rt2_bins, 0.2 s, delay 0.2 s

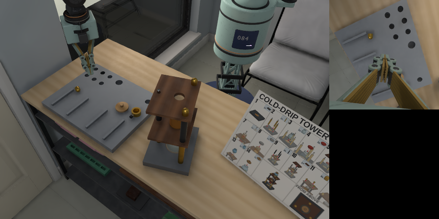R 580 -726 1004, 0 -1 -100, -46 89 0, 0. Base. Camera 1479 -336 1774, -67 -5 -74, -8 100 1

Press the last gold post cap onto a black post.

0 131 121 115 117 151 137 209 128 128 128
